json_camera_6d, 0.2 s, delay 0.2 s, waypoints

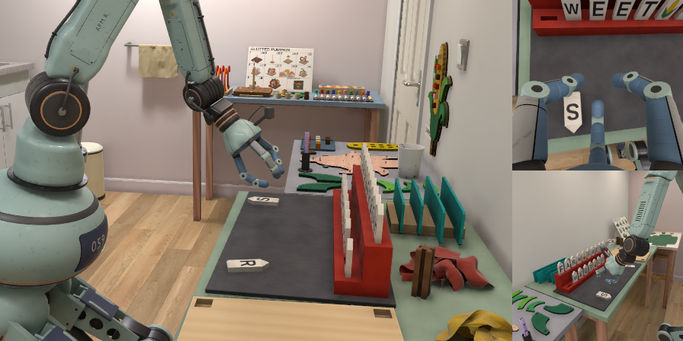R 39 10 1339, 64 77 0, -55 46 -70, 39, tips 0 -27 147, 24 14 147, -24 14 146. Base. Camera 1204, 2 -96 -27
{"arm": {"position": [0.039, 0.010, 1.339], "rotation": [0.532, -0.449, -0.718, -0.553, 0.458, -0.696], "gripper": 0.039, "thumb": [0.000, -0.027, 0.147], "index": [0.024, 0.014, 0.147], "middle": [-0.024, 0.014, 0.146]}, "base": [0.000, 0.000, 0.000]}

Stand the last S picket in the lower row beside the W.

{"arm": {"position": [0.017, 0.010, 1.374], "rotation": [0.122, 0.056, -0.991, -0.833, 0.549, -0.072], "gripper": 0.038, "thumb": [0.000, -0.027, 0.147], "index": [0.024, 0.014, 0.147], "middle": [-0.024, 0.014, 0.147]}, "base": [0.000, 0.000, 0.000]}
